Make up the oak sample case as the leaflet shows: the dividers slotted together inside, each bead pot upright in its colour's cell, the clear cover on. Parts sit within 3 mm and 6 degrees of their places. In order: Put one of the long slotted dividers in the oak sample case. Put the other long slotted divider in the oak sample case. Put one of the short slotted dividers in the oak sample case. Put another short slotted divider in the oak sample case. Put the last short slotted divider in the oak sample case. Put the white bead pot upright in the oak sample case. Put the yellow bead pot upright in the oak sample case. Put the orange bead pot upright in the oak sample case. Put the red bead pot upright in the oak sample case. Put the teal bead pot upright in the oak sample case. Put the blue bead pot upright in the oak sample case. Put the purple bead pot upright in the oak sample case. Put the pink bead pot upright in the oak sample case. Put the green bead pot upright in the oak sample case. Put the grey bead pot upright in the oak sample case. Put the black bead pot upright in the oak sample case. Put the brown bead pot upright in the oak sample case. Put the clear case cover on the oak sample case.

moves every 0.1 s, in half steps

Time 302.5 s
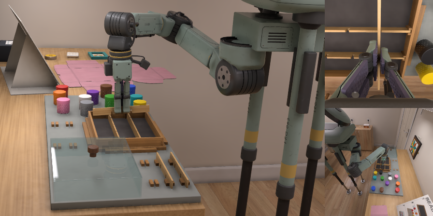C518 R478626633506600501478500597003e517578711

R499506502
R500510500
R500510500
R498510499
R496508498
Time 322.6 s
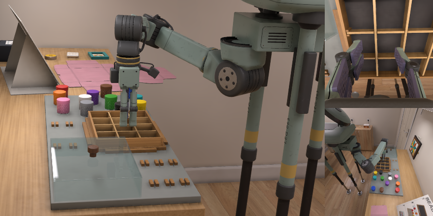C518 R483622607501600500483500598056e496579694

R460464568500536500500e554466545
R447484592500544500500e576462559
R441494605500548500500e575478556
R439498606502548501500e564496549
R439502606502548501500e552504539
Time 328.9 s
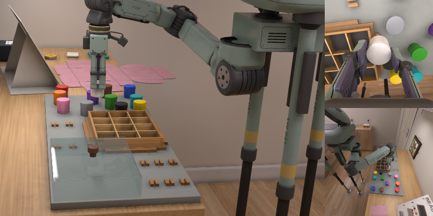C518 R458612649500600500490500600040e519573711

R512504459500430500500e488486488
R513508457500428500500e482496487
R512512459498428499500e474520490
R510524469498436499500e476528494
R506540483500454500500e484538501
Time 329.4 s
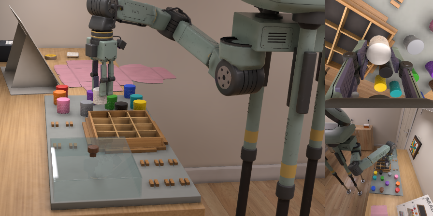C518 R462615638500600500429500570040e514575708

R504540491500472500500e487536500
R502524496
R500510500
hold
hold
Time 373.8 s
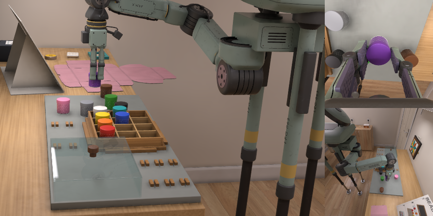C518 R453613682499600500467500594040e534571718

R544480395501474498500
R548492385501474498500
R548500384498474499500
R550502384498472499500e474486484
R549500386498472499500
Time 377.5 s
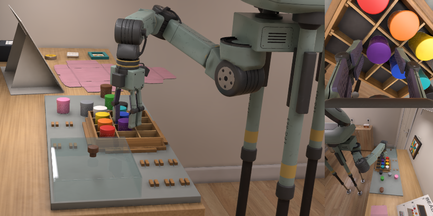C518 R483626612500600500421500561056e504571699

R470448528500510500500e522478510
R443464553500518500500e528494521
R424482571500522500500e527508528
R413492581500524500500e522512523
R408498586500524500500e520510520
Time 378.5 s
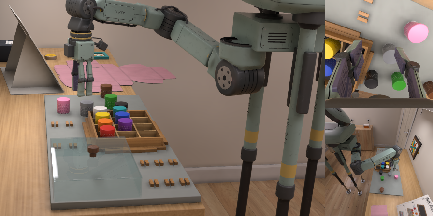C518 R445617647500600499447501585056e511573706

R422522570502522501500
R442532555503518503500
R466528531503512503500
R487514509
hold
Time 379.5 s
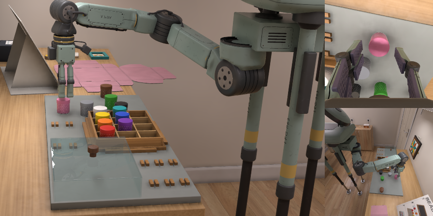C518 R430623661500600500461499592056e508577705

R500538500
R500536500
R500522500
hold
hold
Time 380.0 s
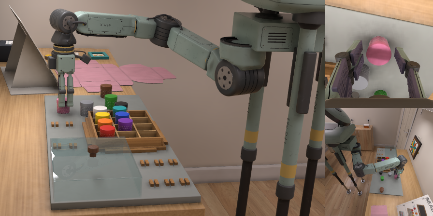C518 R430631661500600500461499592056e508580706

R500500500498500499460
R500500500498500499460
R500500500500500500460
R500500500500500500460
R500500500500500500460
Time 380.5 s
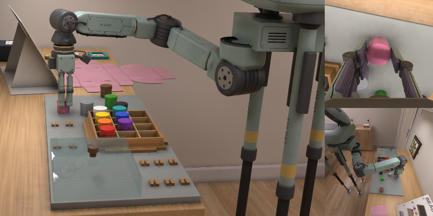C518 R430631661500600500461500592041e508580706

R500500500500500500490
R500494500500500500490
R500464500500500500490
R501432498500498500500
R509416489502492501500
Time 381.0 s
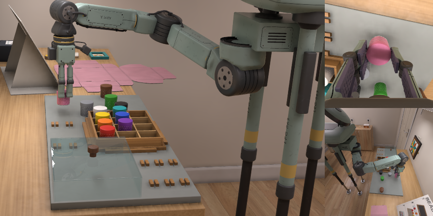C518 R430621661500600500460500592040e508577705

R522424477500486500500
R546448448500484500500
R568472423500482500500e513478501
R581488409501480498500e509480500
R585496405499480497500e502488496
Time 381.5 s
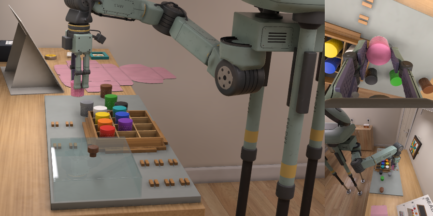C518 R446611643499600501446499584040e511569704

R583500404499480497500e495490491
R584502402498480499500e489490486
R583500404498480499500e483488479
R585500405499480497500e476486471
R583500404499480497500e470484464
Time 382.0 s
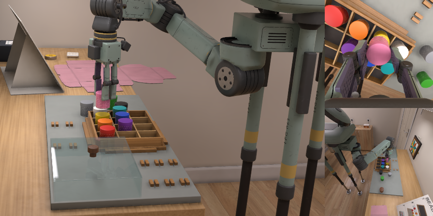C518 R465611621499600500433499574040e507566699

R584502402499478497500e466480458
R582510407498480499500e453504453
R574518415498482499500e444524450
R551536440498486499500e454530461
R524548471498492499500
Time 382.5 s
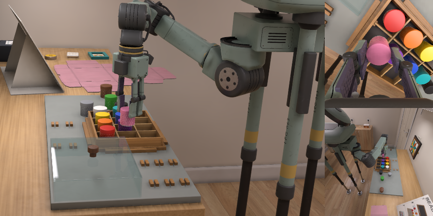C518 R485615599499600501421499561040e496567687

R509538489
R502518496
hold
hold
hold
R499514502
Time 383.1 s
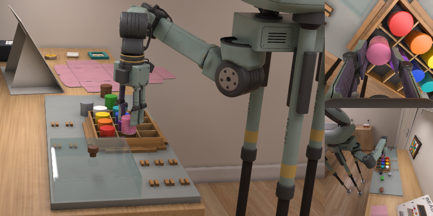C518 R486621597499600500420500560040e495569687

R499528502
R499532502
R500526500500502500500
R500518500
R500512500
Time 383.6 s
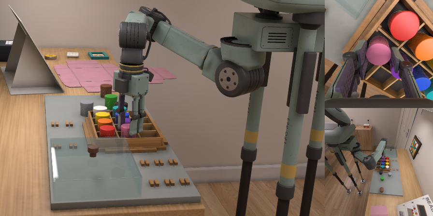C518 R486627598500600500421500561040e494572688

hold
hold
R500500500
hold
R500500500500500500516
hold
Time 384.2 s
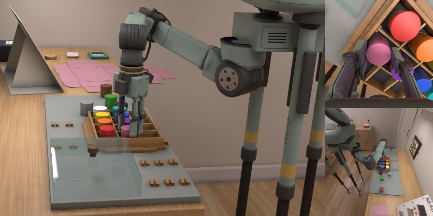C518 R486628598500600500421500561042e494573688

hold
hold
hold
hold
R500496500
R500472504
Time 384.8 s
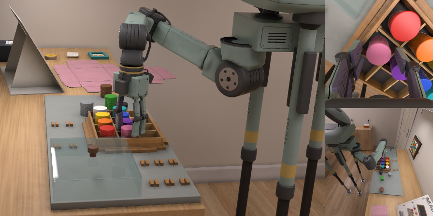C518 R486628598500600500421500561056e494573688

R498448514500504500500
R487448547500512500500
R478462582501516498500e557494563
R473480608501520498500
R473492617500522500500
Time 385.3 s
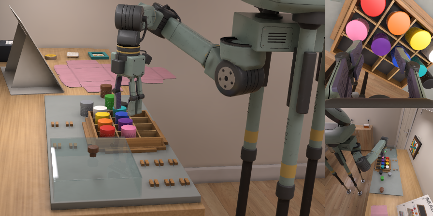C518 R482617613500600500428500569056e505571700

R473498617500520500500
R470500620502520501500
R470500620503522499500e577520553
R470502618503522499500e574518545
R472502619502522501500e571516537
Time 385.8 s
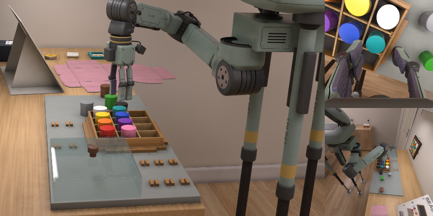C518 R474617645500600499443501582056e526578716

R472502619502522501500e577488528
R470504618502520501500e570482521
R472508615502520501500e554496516
R476522592502518501500
R483530562502512501500
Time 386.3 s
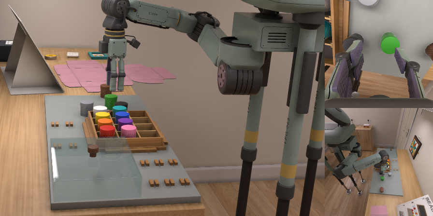C518 R468619674500600499459501591056e542579722

R490526531502506501500
R496514509
hold
R500502500
hold
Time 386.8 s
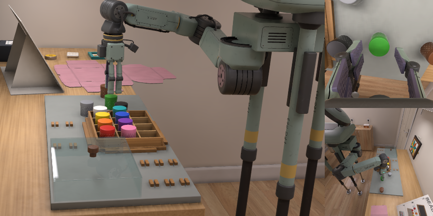C518 R466623678500600500461500592056e543581723

hold
R501514498
R501528498
R500536500
R500536500
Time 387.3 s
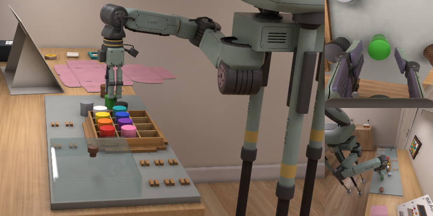C518 R467628678500600500461500592056e543583723

R500522500
hold
R500500500
hold
R500500500500500500460
R500500500500500500460
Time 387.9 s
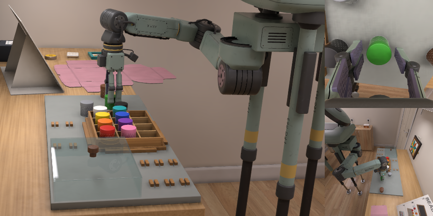C518 R466631678500600500461500592055e543585723

R500500500500500500460
R500500500500500500460
R500500500500500500460
R500500500500500500490
R500494500500500500490
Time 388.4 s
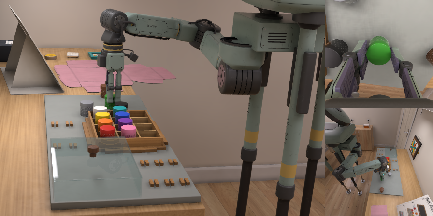C518 R467631678500600500461500592040e543585723

R500466500500498500490
R501434498500496500500
R507418490500488500500
R515424476500478500500
R535448448500470500500
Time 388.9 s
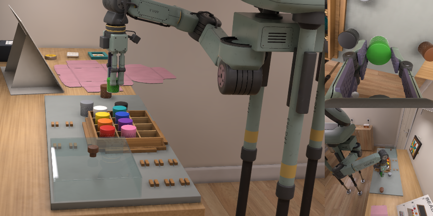C518 R469614674499600500451499587040e542578722

R554472419501468498500e494478493
R569488402501466498500e492484494
R570498400498464499500e484490493
R568508403498464499500
R562518412499470497500
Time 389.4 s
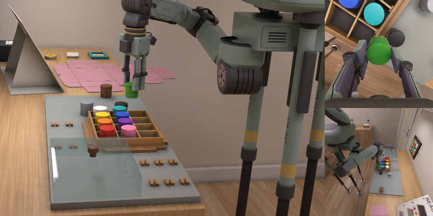C518 R486612650499600501426499567040e539574720

R543536438499478497500
R521550468498486499500
R507540490496494498500
R502518496
R500504500
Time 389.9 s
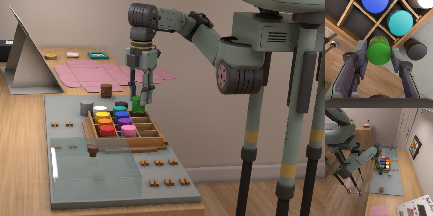C518 R490621643500600500420500560040e535578720

hold
hold
hold
R498514499e501498498
R498528499502502501500
R500532500
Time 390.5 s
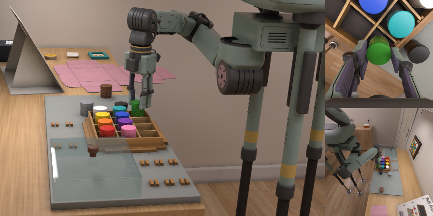C518 R490624643500600501421500561040e535578720

R503526499
R500518500
R500512500
R500506500
hold
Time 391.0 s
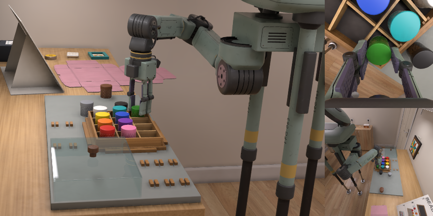C518 R490628643500600500421500561040e535581720

hold
R500500500500500500516
hold
hold
hold
hold
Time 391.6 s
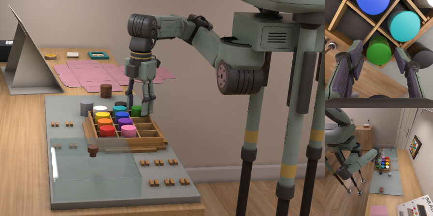C518 R490628643500600500421500561056e535581720

hold
R497486501
R495458502500502500500
R472446509500508500500
R435454521500518500500
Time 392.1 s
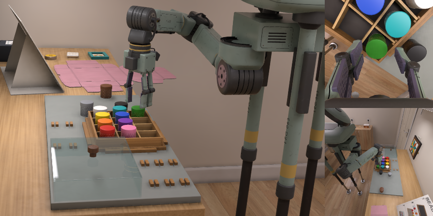C518 R488621644499600500422499563056e534578719

R406472532500522500500e473478483
R393486537500524500500e466486482
R383496539499526502500e459492479
R381504540499526502500
R398516535501522503500
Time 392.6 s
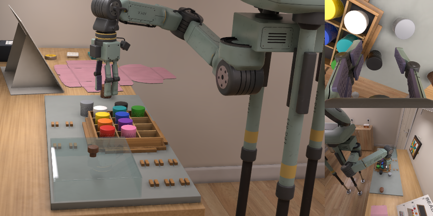C518 R460617653501600499438501578056e524575714

R424528527501518503500
R456530515501512503500
R480520506
R495510502
hold
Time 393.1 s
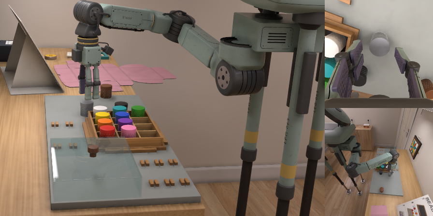C518 R449623657500600500445500584056e519577712

hold
hold
R500516500500502500500
R499530502
R499538502
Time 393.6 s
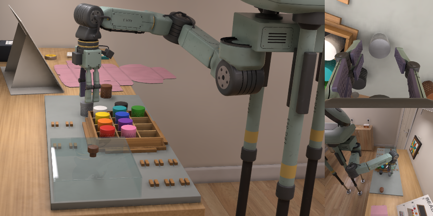C518 R449626657500600500446500584056e519579713

R500534500
R500522500
hold
R500500500
hold
R500500500500500500460
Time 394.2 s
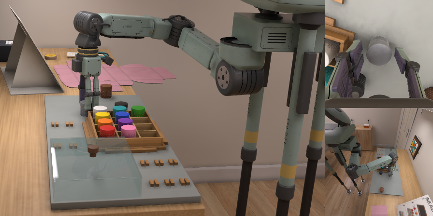C518 R449631658500600500446500584056e520581713

R500500500500500500460
R500500500500500500460
R500500500500500500460
R500500500500500500460
R500500500500500500490
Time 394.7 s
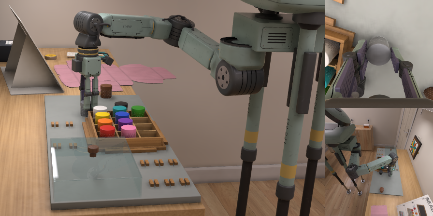C518 R449631658500600500446500584040e520581713

R500492500500500500490
R500458500500498500490
R503422497500494500500
R521414488500490500500
R541424473500486500500
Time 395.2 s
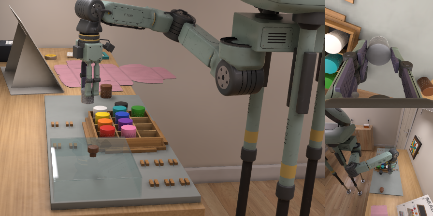C518 R450620657499600500444500583040e520575712

R574454452501480498500
R602478434501478498500e525480507
R615492425500478500500e525482507
R618498424499478497500
R617508426499478497500
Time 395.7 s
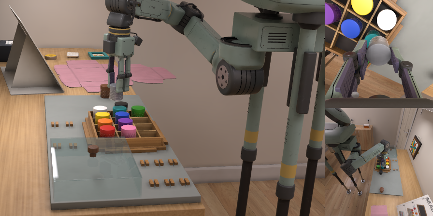C518 R473611642498600501430498571040e526570713

R608518431499480497500
R580536449499484497500
R543550473499490497500e493512501
R516540490
R503520497
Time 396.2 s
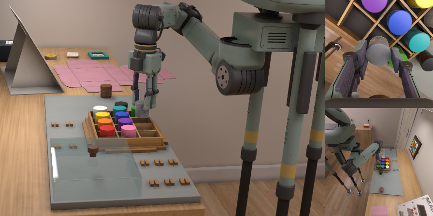C518 R494620629500600501420499560040e524571713

hold
hold
hold
R500514500
R500528500
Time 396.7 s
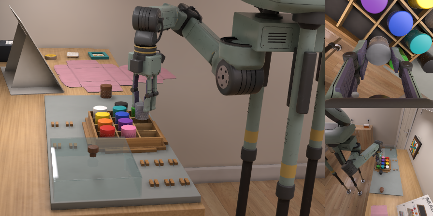C518 R493621629500600500420499561040e524572713

R500532500
R500526500
R500518500
R500512500
R500506500
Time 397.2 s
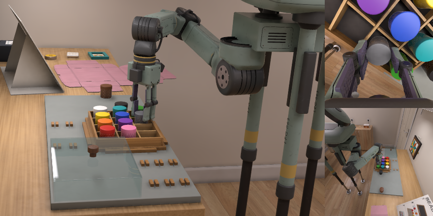C518 R493628629500600500420500561040e523575714

hold
hold
R500500500500500500516
hold
hold
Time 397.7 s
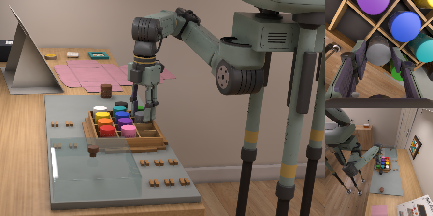C518 R493628629500600500420500561048e523575714

hold
hold
hold
R500496500500502500500
R499476502500510500500
R498456505500520500500
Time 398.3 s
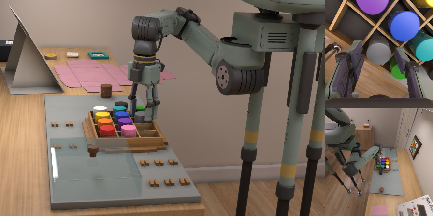C518 R493626629500600500422500563056e524574714

R490456517500540500500e530464502
R482472529498560499500e543464506
R478486538498570499500
R477492542500570500500
R477496540500568500500
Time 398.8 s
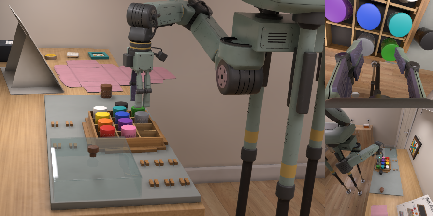C518 R489619637500600500463500593056e534566715

R477496542502570501500e524504511
R477498542502570501500e521508512
R476500539500568500500e524492504
R476502542500570500500e530484502
R477502540500570500500e516506507
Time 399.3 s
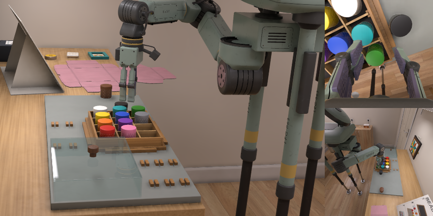C518 R483619647500600500520500598056e541565717

R477504540500570500500e512510508
R477506540500568500500
R478512538502568501500e512502503
R481518533502564501500e503520508
R486516520500544500500e499518506
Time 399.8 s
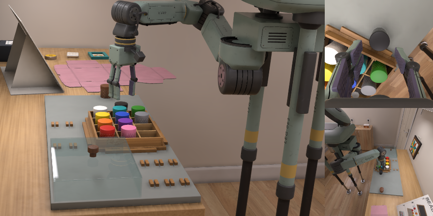C518 R477622658500600500578500562056e543567719

R497510507500522500500
hold
R500500500
hold
R500500500
R500502500
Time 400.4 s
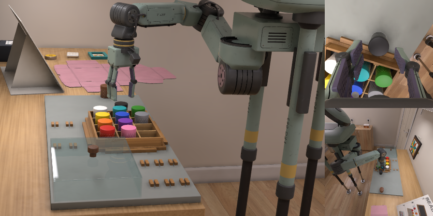C518 R476623659500600500584500554056e543568719

R500516500
R500528500
R501536498
R498534499
R500522500
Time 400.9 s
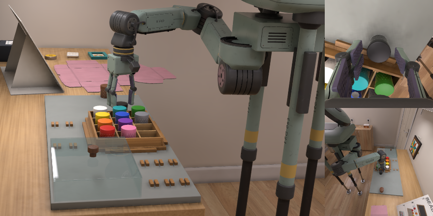C518 R476630659500600500584500554056e543571720

hold
hold
hold
R500500500500500500460
R500500500500500500460
